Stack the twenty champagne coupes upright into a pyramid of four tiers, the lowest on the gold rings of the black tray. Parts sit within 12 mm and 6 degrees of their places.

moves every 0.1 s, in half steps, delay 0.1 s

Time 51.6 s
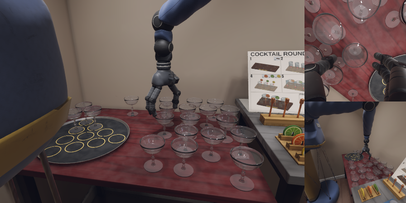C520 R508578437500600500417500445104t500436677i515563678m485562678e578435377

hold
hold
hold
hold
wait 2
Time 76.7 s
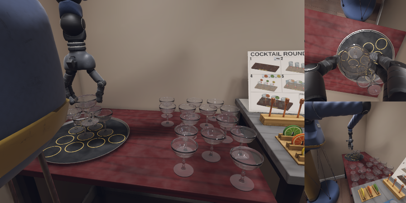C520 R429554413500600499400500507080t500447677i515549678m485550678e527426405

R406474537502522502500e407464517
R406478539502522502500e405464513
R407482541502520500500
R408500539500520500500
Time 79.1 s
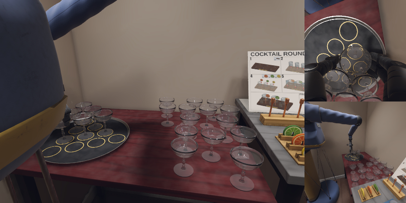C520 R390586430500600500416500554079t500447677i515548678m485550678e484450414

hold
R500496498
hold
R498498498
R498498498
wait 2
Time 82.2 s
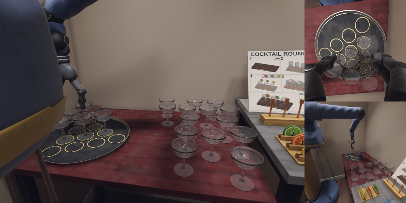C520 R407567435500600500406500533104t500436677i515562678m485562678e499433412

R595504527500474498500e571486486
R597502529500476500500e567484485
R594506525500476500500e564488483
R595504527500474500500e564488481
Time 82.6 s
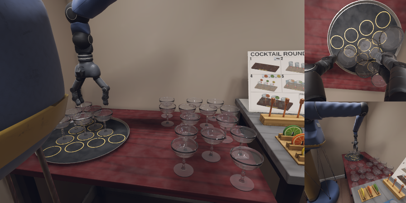C520 R429568442500600500401500514104t500436677i515562678m485562678e515428409

R597504529500474498500e558490482
R597502529500474498500e558490480
R595504527500474500500e558488478
R595504527500476500500
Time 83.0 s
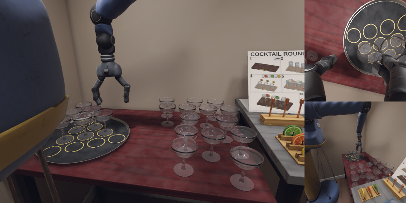C520 R450570448500600500400500494104t500436677i515562678m485562678e529425404

R595502529500476498500
R595506527500474498500
R595504527500474500500
R595504527502474500500e559516474
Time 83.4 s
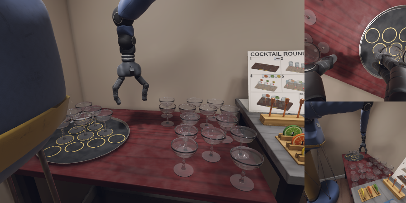C520 R472571454500600499403500474104t500436677i515562678m485562678e541423399

R597504529502474500500e557520474
R597506527500476498500e547520477
R593506528500476498500e547532477
R590508526500474500500
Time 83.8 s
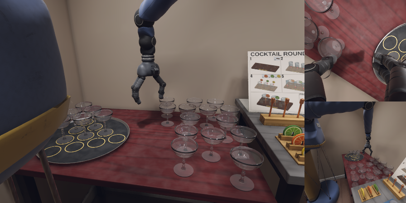C520 R494573461500600500410500456104t500436677i515562678m485562678e553425394

R588510526502474500500e536528481
R574514522502478498500e532538483
R552520513502486498500e519538491
R531516508502492498500e504522499
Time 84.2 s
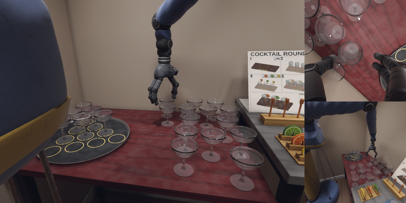C520 R512576466499600500420499441104t500436677i515562678m485562678e562431389

Re498510502
hold
hold
R498502498t500503500i500499500m500499500
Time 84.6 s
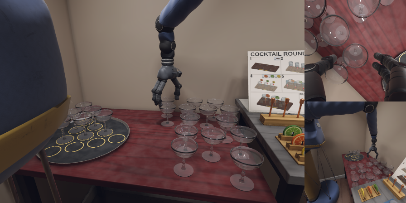C520 R514578467500600500421500439104t500436677i515562678m485562678e563433388

R498518498t500508500i500495500m500495500
R496536499t500507500
R496538501t500504500i500495500m500495500
R496532501i500495500m500495500
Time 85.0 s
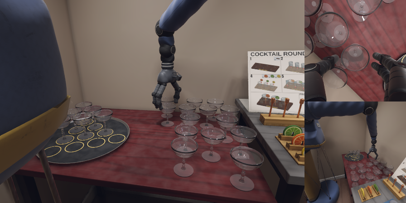C520 R514584467500600500421500439093t500443677i515558678m485559678e563436389

R498516498i500495500m500495500
R500502498500500500500t500501500i500495500m500495500
Rt500502500i500495500m500495500
Rt500503500i500495500m500495500
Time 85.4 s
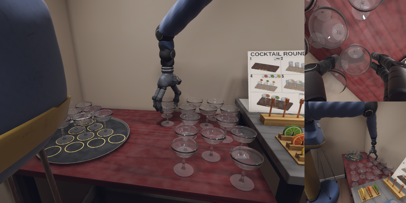C520 R514587467500600500421500439088t500443677i515553678m485553678e562440390

Rt500505500i500495500m500495500
Rt500505500i500495500m500495500
R498496498t500501500i500499500m500499500
Rt500505500i500496500m500496500
Rt500509500i500493500m500493500
R498494498t500511499i500492499m500492499
R498476498t500511499i500491499m500491499e500486500
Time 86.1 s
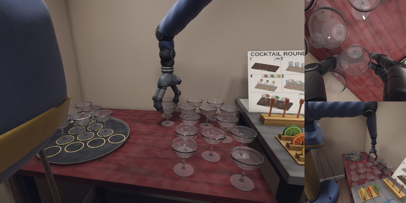C520 R514587467500600500421500439081t500446677i515550678m485550678e562440390

R496452499t500511499e502472498
R491428495500502500500e505460493
R480416487500504500500
R459418477
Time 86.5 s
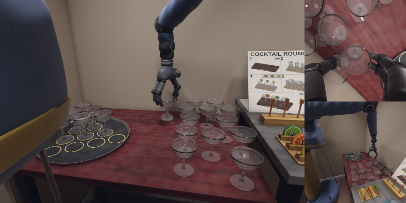C520 R513576467500600500420500440080t500447677i515549678m485549678e563433388

R435424469498502500500
R418444461498504500500
R409458458e476478513
R407472454498504500500
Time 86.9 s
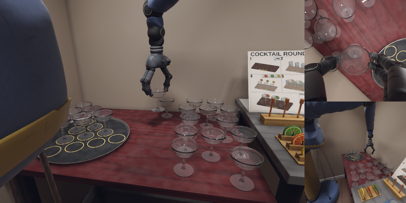C520 R499562460500600501419500442080t500447677i515549678m485549678e563424387

R405478453
R404482451500502500500
R404482451500504500500e461498524
R405482453e453498527
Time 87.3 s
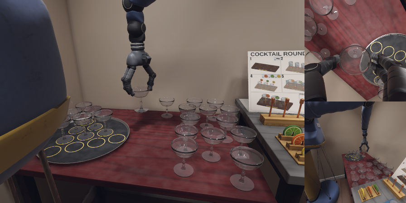C520 R478558450500600501417501444080t500447677i515549678m485549678e557422391

R405482453498502500500e451502527
R405484453498504500500e455500524
R405484453
R404482451500502500500
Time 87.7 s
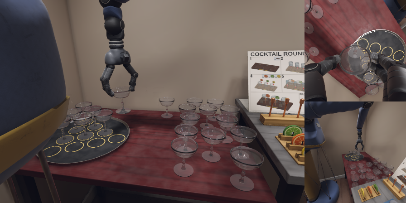C520 R458555439500600500416500446080t500447677i515549678m485549678e546421396

R404482451500504500500
R402484451e439504527
R403484453498504500500e435500525
R405486453498504500500e433502523
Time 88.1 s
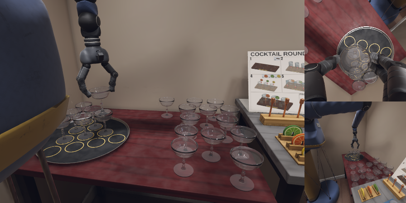C520 R437552429500600500415501448080t500447677i515549678m485549678e533421402

R405490453e428504522
R405500453500502502500
R411516454500504502500
R432546463500504500500
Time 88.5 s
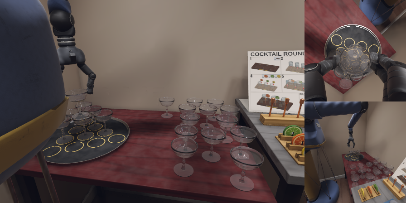C520 R416551419500600500413500450080t500447677i515549678m485549678e516421408

R457574478500504500500
R478590489e473568512
R494588497500502502500e485562506
R500572498
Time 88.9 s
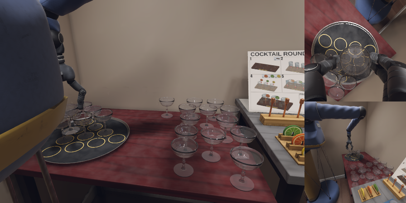C520 R408568415500600499412500453080t500447677i515549678m485549678e505433412

R502554498502502500500
R500526500502502500500
hold
hold
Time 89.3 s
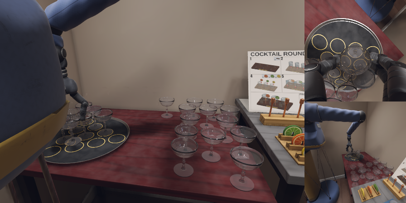C520 R408579415500600500411500454080t500447677i515549678m485549678e503442412

hold
R497510496
R495522495
R495528497
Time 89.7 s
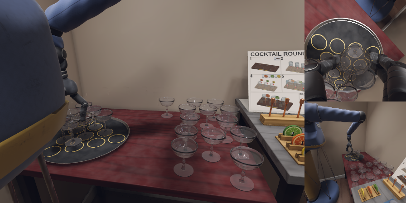C520 R408580415500600500411500454080t500447677i515549678m485549678e504443412

R496524499
R498516498
R498508498
hold
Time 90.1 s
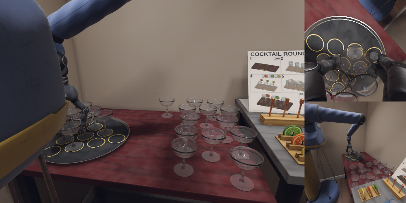C520 R408585415500600500411500454080t500447677i515549678m485549678e503447412

hold
R498500498t500508500i500494500m500494500
Rt500503500i500498500m500498500
Rt500499500i500501500m500501500
Rt500498500i500502500m500502500
Rt500497500i500503500m500503500
Rt500496500i500504500m500504500
Rt500490500i500512500m500512500
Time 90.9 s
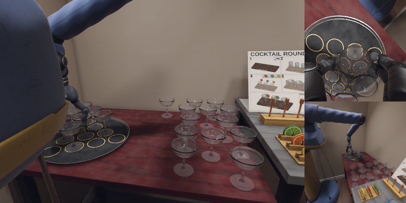C520 R408586415500600500411500454085t500444677i515551678m485551678e503448412

Rt500493500
Ri500508500m500508500
hold
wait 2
R498494498
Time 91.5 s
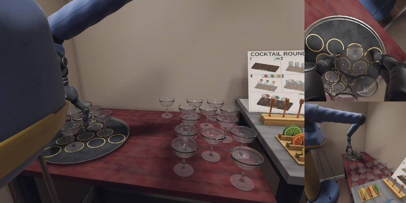C520 R408586415500600500411500454103t500436677i515562678m485562678e503448412

R498474498
R500452500
R509434507e520450497
R522428515e531442494
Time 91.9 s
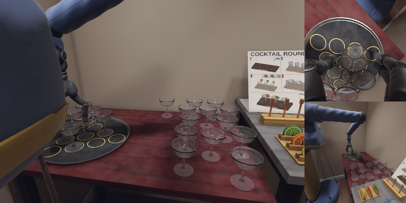C520 R408579415500600500411500454103t500436677i515562678m485562678e504445412

R545438532
R567458545
R580472556
R583490557
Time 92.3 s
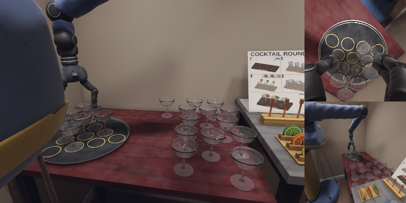C520 R420567423500600500411500454103t500436677i515562678m485562678e514434410

R583500557e564490481
R583502559e554494482
R581504558e552500483
R583506559e554498480
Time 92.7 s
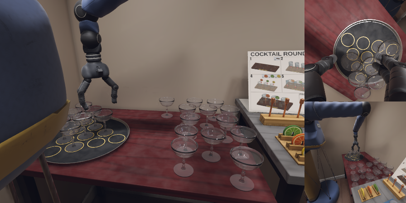C520 R439567436500600500411500454103t500436677i515562678m485562678e528431406

R583506557
R585504557
R583502559
R581504559
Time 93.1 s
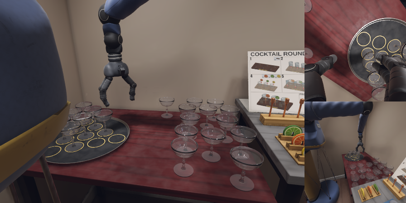C520 R458569449500600500411500454103t500436677i515562678m485562678e539431401

R581504558e527504488
R583504557e525500489
R583502559e519506491
R583504557e519510491
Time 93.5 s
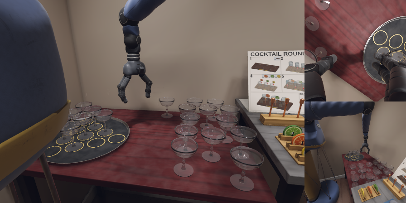C520 R477571463500600499411500454103t500436677i515562678m485562678e546431398

R585504557e513510494
R583504557e508508497
R583504557
R581504558
